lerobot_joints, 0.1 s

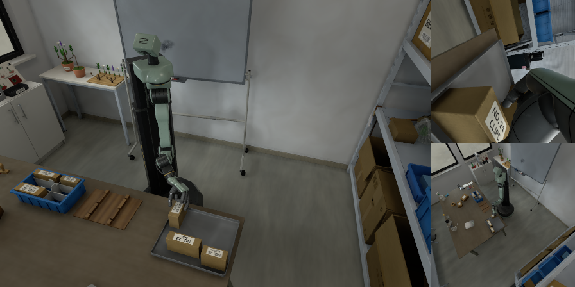R joints 23 5 123 21 -80 -74, 593 -153 119, 42 -45 -79, 73 68 0, 46, tips 20 11 149, 20 101 150, 8 52 89, -13 48 80. Torso joints 572. Base. Camera 1523 -495 1334, -67 42 -62, 52 85 2
{"j1.pos": 23.1, "j2.pos": 4.8, "j3.pos": 122.6, "j4.pos": 20.6, "j5.pos": -80.1, "j6.pos": -73.7, "grip.pos": 40, "thumb_x.pos": 19.5, "thumb_y.pos": 11.1, "thumb_z.pos": 148.7, "index_x.pos": 19.9, "index_y.pos": 100.9, "index_z.pos": 150.2, "middle_x.pos": 8.0, "middle_y.pos": 52.2, "middle_z.pos": 89.5, "ring_x.pos": -13.4, "ring_y.pos": 48.2, "ring_z.pos": 79.8, "t1.pos": 572.0, "forward.pos": 0.0, "left.pos": 0.0, "turn_left.pos": 0.0}

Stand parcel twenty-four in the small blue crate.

{"j1.pos": 23.1, "j2.pos": 4.2, "j3.pos": 121.9, "j4.pos": 20.7, "j5.pos": -78.7, "j6.pos": -74.3, "grip.pos": 40, "thumb_x.pos": 19.6, "thumb_y.pos": 10.9, "thumb_z.pos": 148.7, "index_x.pos": 19.9, "index_y.pos": 101.0, "index_z.pos": 150.2, "middle_x.pos": 7.7, "middle_y.pos": 52.7, "middle_z.pos": 89.0, "ring_x.pos": -13.4, "ring_y.pos": 48.1, "ring_z.pos": 79.8, "t1.pos": 572.1, "forward.pos": 0.2, "left.pos": 0.0, "turn_left.pos": 0.0}
